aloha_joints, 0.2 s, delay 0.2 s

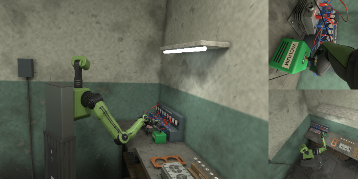R joints 16 32 97 -56 -35, 606 -452 906, 31 -78 -54, 93 37 0, 0, tips 18 37 106, 18 60 108, 6 44 69, -10 40 61. Torso joints 666. Base. Camera -730 -1161 1513, 78 61 -16, 62 -78 5
[0.287, 0.556, 1.691, -0.983, -0.606, 0.00, 0.018, 0.037, 0.106, 0.018, 0.060, 0.108, 0.006, 0.044, 0.069, -0.010, 0.040, 0.061, 0.666, 0.000, 0.000, 0.000]

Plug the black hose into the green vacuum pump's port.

[0.287, 0.555, 1.688, -0.981, -0.606, 0.00, 0.020, 0.050, 0.098, 0.021, 0.045, 0.100, 0.006, 0.044, 0.065, -0.010, 0.041, 0.057, 0.666, 0.000, 0.000, 0.000]
